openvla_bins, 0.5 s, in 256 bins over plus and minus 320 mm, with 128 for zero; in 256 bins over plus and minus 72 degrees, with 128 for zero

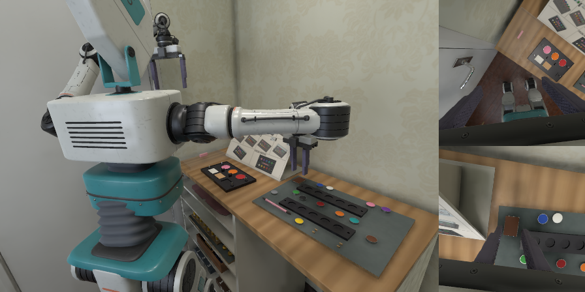R 338 100 882, 14 91 39, 55 25 -79, 42. L -224 -276 960, 7 94 33, 97 2 -25, 128. Base. Camera 480, -7 -94 -33

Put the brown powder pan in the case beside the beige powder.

132 133 132 128 128 128 84 128 128 128 128 128 128 255 128 128 128
